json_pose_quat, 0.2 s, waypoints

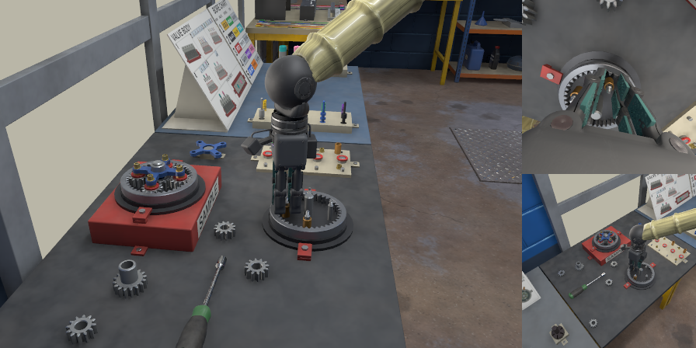R 682 -243 50, 1 0 -100, 43 -90 0, 22. Base. Camera 456 475 509, 32 -82 -47, -93 -36 0
{"arm": {"position": [0.682, -0.243, 0.050], "rotation": [0.000, -0.975, -0.221, -0.003], "gripper": 0.022}, "base": [0.000, 0.000, 0.000]}

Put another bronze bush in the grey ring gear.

{"arm": {"position": [0.682, -0.245, 0.063]}}
